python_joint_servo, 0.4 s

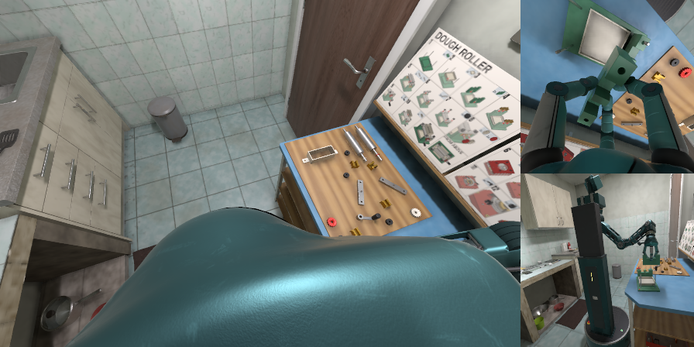R joints 102 39 87 -41 -109 -125, -87 -470 195, 0 0 -100, 100 7 0, 24, tips 0 -25 152, 15 9 150, -15 9 150. Torso joints 725. Base. Camera 90 -23 781, 45 -16 -88, -34 -94 0
arm.servo_j([1.776, 0.688, 1.523, -0.708, -1.895, -2.187])
arm.gripper.move(0.024)
arm.move_thumb(0.000, -0.025, 0.152)
arm.move_index(0.015, 0.009, 0.150)
arm.move_middle(-0.015, 0.009, 0.150)
torso.move(0.725)
base.move(0.000, 0.000, 0.000)

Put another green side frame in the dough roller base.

arm.servo_j([1.875, 0.679, 1.521, -0.660, -1.813, -2.266])
arm.gripper.move(0.009)
arm.move_thumb(0.000, -0.012, 0.147)
arm.move_index(0.007, 0.004, 0.146)
arm.move_middle(-0.007, 0.004, 0.146)
